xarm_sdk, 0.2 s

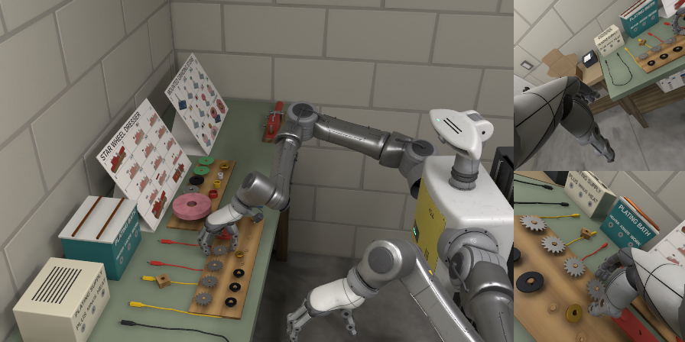R 701 -63 28, 3 0 -100, 100 9 3, 55, tips 13 15 134, 26 86 136, 7 87 136, -11 44 72. L 461 403 201, 0 0 -100, -100 0 0, 104, tips 9 10 133, 25 -112 135, 7 -113 135, -11 -113 131. Base. Camera 610 1180 1083, -1 -85 -53, -100 2 0
right.set_servo_cartesian([701.5, -62.5, 28.4, 178.5, 0.3, 95.0])
right.set_gripper_position(452)
right.move_thumb(12.7, 15.2, 134.4)
right.move_index(25.6, 86.2, 135.7)
right.move_middle(7.1, 87.0, 135.6)
right.move_ring(-11.2, 43.8, 71.7)
left.set_servo_cartesian([461.3, 402.5, 201.3, 179.9, -0.1, -90.0])
left.set_gripper_position(850)
left.move_thumb(8.8, 9.9, 133.1)
left.move_index(24.9, -112.5, 134.8)
left.move_middle(6.5, -112.5, 135.3)
left.move_ring(-11.4, -113.3, 131.3)
base.move(0.0, 0.0, 0.0)

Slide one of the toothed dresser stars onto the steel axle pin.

right.set_servo_cartesian([701.5, -62.6, 27.9, 178.5, 0.3, 95.0])
right.set_gripper_position(390)
right.move_thumb(13.7, 20.2, 134.4)
right.move_index(25.6, 81.2, 135.7)
right.move_middle(7.1, 81.0, 135.6)
right.move_ring(-11.2, 43.8, 71.8)
left.set_servo_cartesian([461.3, 402.6, 201.3, 179.9, -0.1, -90.0])
base.move(0.0, 0.1, 0.0)
